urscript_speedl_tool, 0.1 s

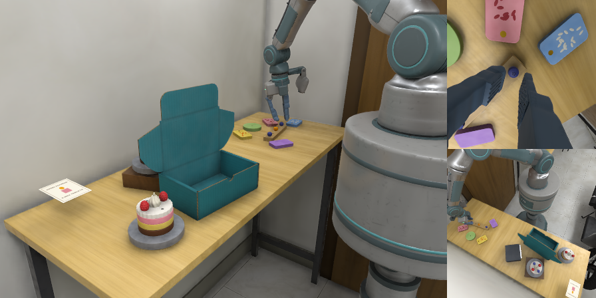R 246 382 1305, 19 98 0, 98 -19 5, 24. Camera 434, 0 37 93, 100 -1 0

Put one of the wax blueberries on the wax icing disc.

speedl(in_tool([0.006, -0.014, 0.047, 0.00, 0.00, 0.00]), a=5)
rq_move(187)
